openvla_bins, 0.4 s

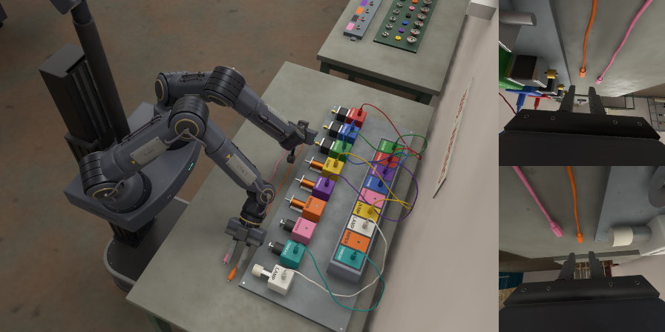R -42 284 1289, -34 94 10, 90 35 -27, 25. L 208 -129 1599, 34 -16 93, -90 -35 26, 25. Base. Camera 1262, 0 -60 -80

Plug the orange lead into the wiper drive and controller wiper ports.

124 140 135 128 127 127 58 132 131 143 128 128 128 58 128 128 128
